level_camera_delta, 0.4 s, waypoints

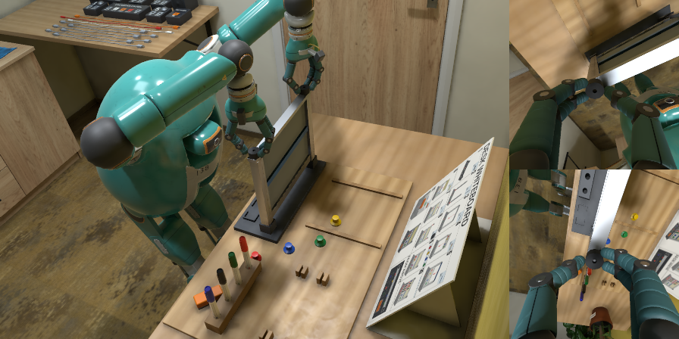R -98 676 858, 1 100 1, 98 -1 -18, 23, tips 0 -22 146, 12 18 147, -12 19 147. L 40 677 1107, -1 100 2, -86 0 -51, 21, tips 0 23 146, 12 -17 147, -12 -15 147. Base. Camera 980, -9 65 75, 99 14 0

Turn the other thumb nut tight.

R501500500500501499480t500522491i500486494m500483494 L499499500499501501480t500472487i500519492m500517492 B501500500
